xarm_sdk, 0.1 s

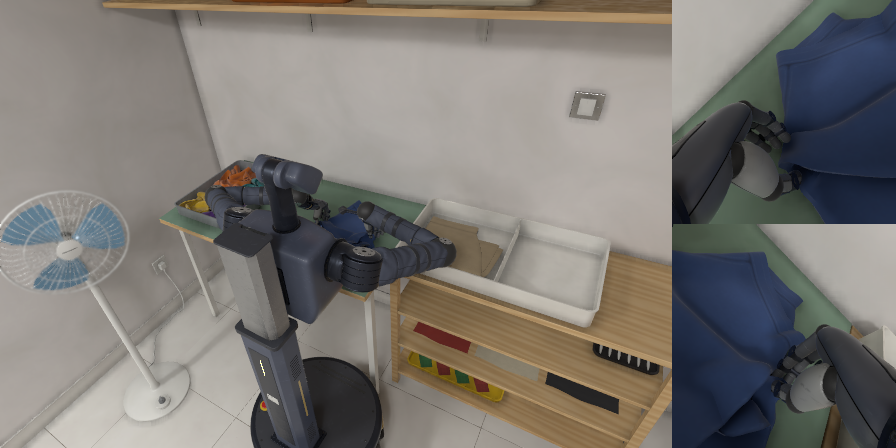R 518 4 801, 1 4 -100, 97 23 2, 0, tips 16 38 123, 20 53 125, 4 52 125, -13 47 122, -28 49 109. L 511 243 792, 2 0 -100, -100 1 -2, 37, tips 15 -21 124, 21 -73 126, 4 -73 125, -13 -73 122, -27 -75 109. Base. Camera -640 -687 1880, 64 48 -60, 54 -84 -9
right.set_servo_cartesian([518.1, 3.8, 800.8, 179.0, -2.2, 103.1])
right.set_gripper_position(0)
right.move_thumb(15.7, 38.4, 123.5)
right.move_index(20.4, 52.9, 125.4)
right.move_middle(4.0, 51.6, 125.2)
right.move_ring(-12.7, 47.2, 122.0)
right.move_little(-27.7, 49.0, 109.3)
left.set_servo_cartesian([510.9, 242.7, 792.0, -178.9, -0.1, -90.8])
left.set_gripper_position(330)
left.move_thumb(14.9, -20.5, 124.3)
left.move_index(20.8, -73.0, 125.6)
left.move_middle(3.7, -72.6, 125.1)
left.move_ring(-12.6, -72.8, 121.9)
left.move_little(-27.4, -75.2, 109.5)
base.move(0.0, 0.0, 0.0)

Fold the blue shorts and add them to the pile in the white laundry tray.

right.set_servo_cartesian([518.1, 3.7, 800.8, 179.0, -2.2, 103.1])
right.move_thumb(16.7, 49.4, 119.5)
right.move_index(20.0, 46.6, 123.1)
right.move_middle(4.0, 48.4, 123.8)
right.move_ring(-12.7, 47.1, 122.0)
right.move_little(-27.6, 48.9, 109.3)
left.set_servo_cartesian([511.5, 242.7, 795.9, -178.9, -0.1, -90.8])
left.set_gripper_position(331)
left.move_thumb(14.9, -20.4, 123.9)
left.move_index(21.2, -72.9, 124.8)
left.move_middle(3.9, -73.3, 125.0)
left.move_ring(-12.5, -73.2, 122.1)
left.move_little(-27.9, -74.7, 109.8)
